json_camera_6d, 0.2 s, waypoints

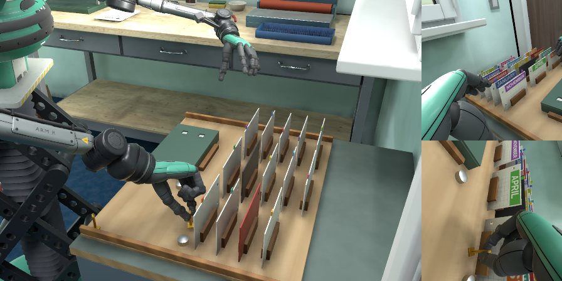R -40 140 798, 43 88 22, 62 -46 64, 0, tips 21 39 125, 21 56 126, 6 43 74, -10 40 67, -21 39 61. L 66 -193 1177, -10 99 -12, -58 4 81, 96, tips 15 12 123, 21 -106 124, 4 -106 125, -13 -107 122, -28 -104 102. Base. Camera 580, 0 -86 -52
{"right": {"position": [-0.040, 0.140, 0.798], "rotation": [-0.664, 0.135, 0.736, 0.615, -0.461, 0.640], "gripper": 0.000, "thumb": [0.021, 0.039, 0.125], "index": [0.021, 0.056, 0.126], "middle": [0.006, 0.043, 0.074], "ring": [-0.010, 0.040, 0.067], "little": [-0.021, 0.039, 0.061]}, "left": {"position": [0.066, -0.193, 1.177], "rotation": [-0.806, -0.156, -0.572, -0.583, 0.040, 0.811], "gripper": 0.096, "thumb": [0.015, 0.012, 0.123], "index": [0.021, -0.106, 0.124], "middle": [0.004, -0.106, 0.125], "ring": [-0.013, -0.107, 0.122], "little": [-0.028, -0.104, 0.102]}, "base": [0.000, 0.000, 0.000]}

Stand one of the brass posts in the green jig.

{"right": {"position": [-0.041, 0.139, 0.798], "rotation": [-0.657, 0.140, 0.741, 0.615, -0.469, 0.634], "gripper": 0.000, "thumb": [0.022, 0.043, 0.124], "index": [0.021, 0.053, 0.125], "middle": [0.006, 0.043, 0.074], "ring": [-0.010, 0.040, 0.067], "little": [-0.021, 0.039, 0.060]}, "left": {"position": [0.067, -0.193, 1.177], "rotation": [-0.806, -0.156, -0.572, -0.583, 0.040, 0.811], "gripper": 0.096, "thumb": [0.015, 0.012, 0.123], "index": [0.021, -0.106, 0.124], "middle": [0.004, -0.106, 0.125], "ring": [-0.013, -0.107, 0.122], "little": [-0.028, -0.104, 0.102]}, "base": [0.000, 0.000, 0.000]}
